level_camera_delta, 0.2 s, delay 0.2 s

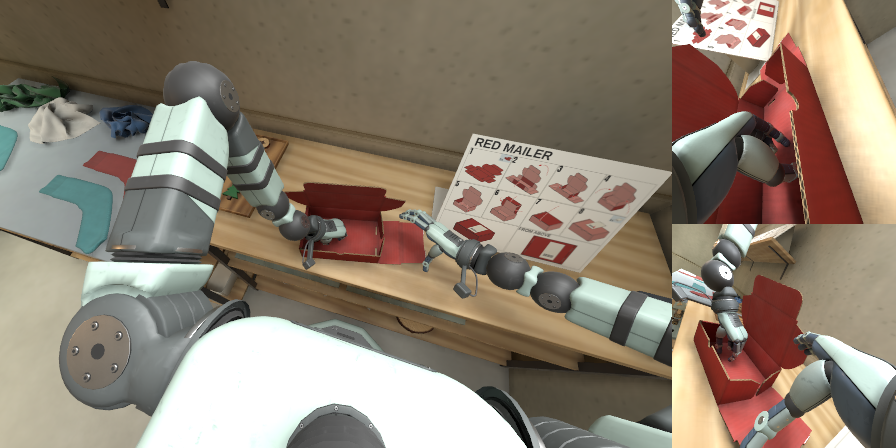R 183 554 243, -56 81 16, -39 -43 82, 81, tips 13 -31 90, 18 109 91, 3 110 91, -11 110 89. L -6 667 301, -4 99 10, -93 0 -36, 16, tips 11 -19 104, 12 -58 105, 5 -37 62, -8 -34 55. Base. Head 17 62. Camera 1462, 0 88 47, 100 0 0

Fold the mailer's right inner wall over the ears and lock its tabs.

R500501502500500500500t500500500i500500500m500500500r500500500 L498509500499501501484t503483496i503514496m500500497r500500497 B500500500
